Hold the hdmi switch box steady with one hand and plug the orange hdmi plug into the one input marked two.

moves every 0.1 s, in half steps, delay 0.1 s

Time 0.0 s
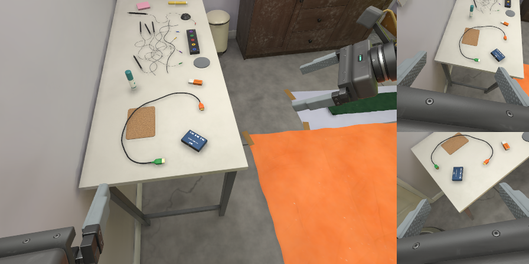C555 R550583333430566528536499593110e654550287 L453559264475559577597515520110e430502168

hold
R500504500 L500504500
R500516500e500516500 L500516500e500516500
R500532500e500532500 L500532500e500532500
R500546500e500544500 L500546500e500546500
R500554500e502548499 L500554500e497550503
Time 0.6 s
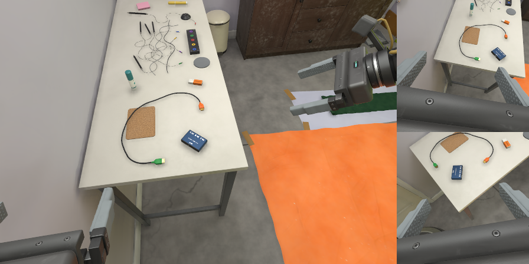C555 R550587333430566528536499593110e654553287 L454564264475559577597515520110e430506168

R499554498e502548499 L499554498e497550503
R499546498e500546500 L499548498e498546501
R500540500e500544500 L500540500e501542497
R500544500e500544500 L500544500e500544500
R500544500e500544500 L500544500e500544500
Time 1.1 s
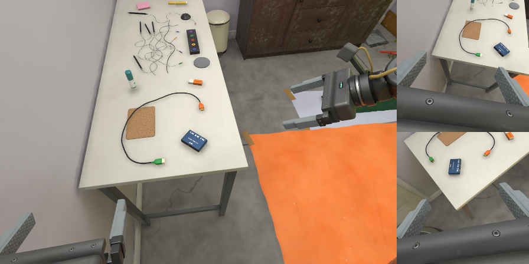C555 R550600333430566528536499593110e654565287 L454576264475559577597515520110e430518168

R500544500e500544500 L500544500e500544500
R500540500e500542500 L500538500e501542497
R499532498e498542501 L499532498e503540495
R499518498e498528501 L499518498e503526495
hold
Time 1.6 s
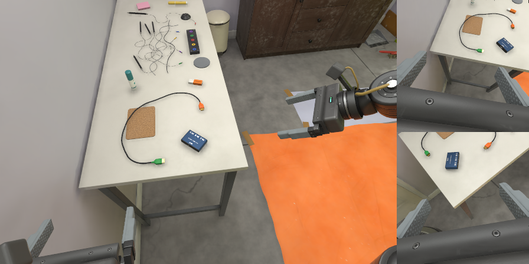C555 R550610333430566528537499593110e654576287 L453586264475559577597515520110e430529168

R500500500 L500500500
hold
hold
R496504501500500500464
R477512501
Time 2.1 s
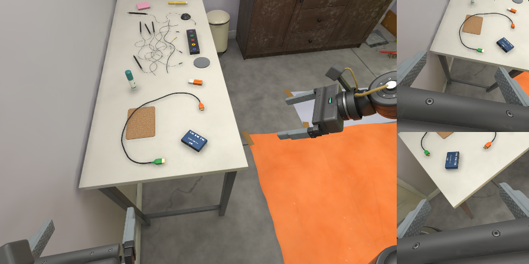C555 R550610333430566528537499593110e654577287 L453586264475559577597515520110e430530168

R455524504499502498500
R431538507499504496500
R411550510497506497500
R402556510497508497500
R401558511496510495500
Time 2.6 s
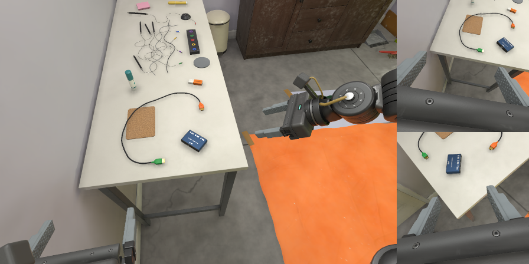C555 R535619335432568529539500592074e644580302 L453586264475559577597515520110e430530168

R401560511498512492500
R401564511498512492500
R403566512496514493500e352572577
R407568513495516491500e363542556
R416568514497518490500e379518541
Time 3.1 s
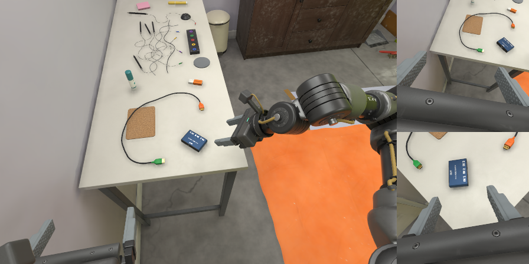C555 R510635338440573532549502587074e611599328 L453587265475559577597515520110e430530168

R429570514499516492500e401510525
R448562515500512494500e433504515
R468550512499508496500e460502506
R488530508
R499510503500502500500
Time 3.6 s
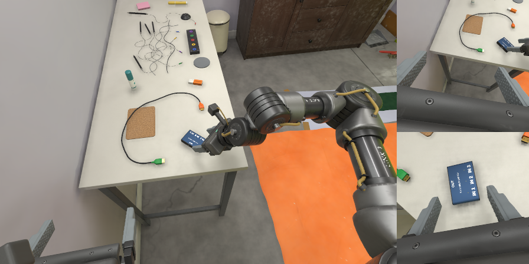C555 R496651341448577537557500582074e589602335 L453587264475559577597515520110e430530168

R502500499
hold
R498502501
R493516504
R488530508
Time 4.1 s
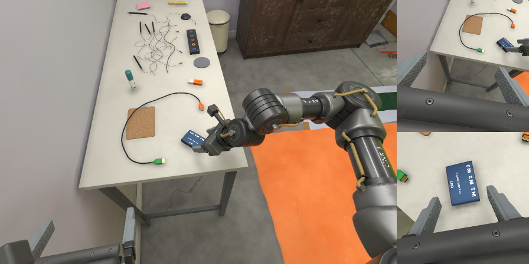C555 R495651341448577537558500582074e589602335 L453586264475559577597515520110e430530168

R486536509
R488532508
R494526506
R495518504
hold
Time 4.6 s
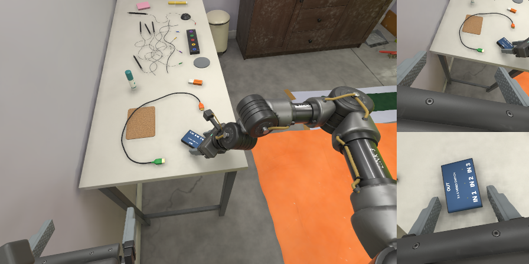C555 R493659343448577537558500582074e588606335 L453587264475559577597515520110e430530168

R498502501
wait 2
R501502502500500500460
R500502500500500500460
R500502500500500500460
R498502501500500500460
